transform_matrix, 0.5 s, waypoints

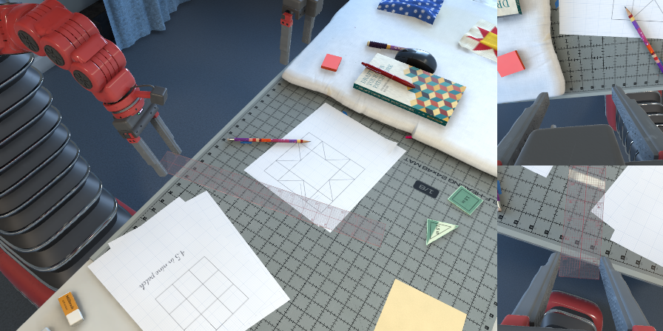R 492 84 47, 44 10 -89, 23 -97 0, 50. L 572 427 149, 0 0 -100, 0 -100 0, 80. Camera 953 -298 763, -35 51 -78, 81 58 1
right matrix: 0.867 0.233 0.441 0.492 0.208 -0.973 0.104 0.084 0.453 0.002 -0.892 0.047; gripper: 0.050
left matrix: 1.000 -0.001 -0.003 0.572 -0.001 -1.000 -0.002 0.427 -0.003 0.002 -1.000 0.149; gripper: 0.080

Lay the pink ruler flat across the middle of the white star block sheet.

right matrix: 0.858 0.255 0.446 0.497 0.225 -0.967 0.119 0.089 0.462 -0.001 -0.887 0.050; gripper: 0.040
left matrix: 1.000 0.000 -0.002 0.572 0.000 -1.000 -0.001 0.427 -0.002 0.001 -1.000 0.149
